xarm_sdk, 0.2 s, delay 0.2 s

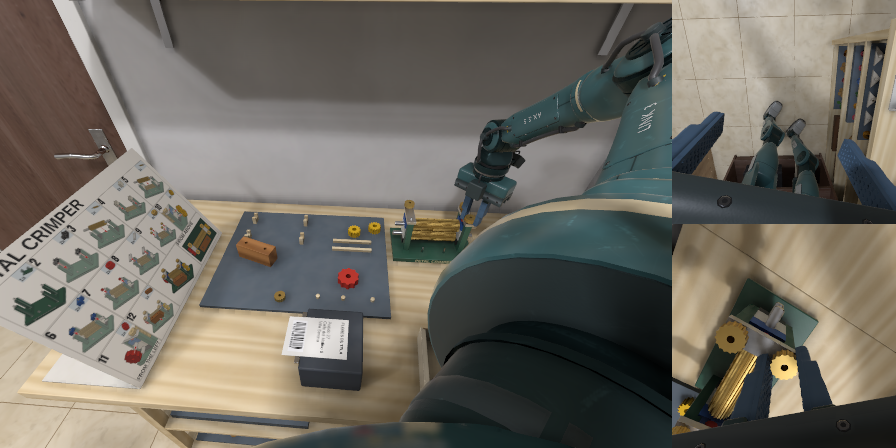R 291 -676 127, 1 0 -100, -100 2 -1, 23. L 360 329 298, 0 0 -100, 49 -87 0, 110. Base. Head -42 41. Camera 92 -56 593, 56 -51 -66, -67 -74 0
right.set_servo_cartesian([291.1, -676.2, 126.8, -179.7, -0.3, -91.2])
right.set_gripper_position(181)
left.set_servo_cartesian([360.1, 329.0, 298.4, 179.9, -0.1, 29.2])
left.set_gripper_position(850)
base.move(0.0, 0.0, 0.0)
head.move(-42.0, 41.0)

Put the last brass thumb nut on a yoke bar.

right.set_servo_cartesian([289.7, -676.3, 126.8, -180.0, -0.3, -91.5])
right.set_gripper_position(259)
left.set_servo_cartesian([359.8, 329.0, 298.4, 179.9, -0.2, 29.2])
base.move(0.1, 0.1, 0.0)
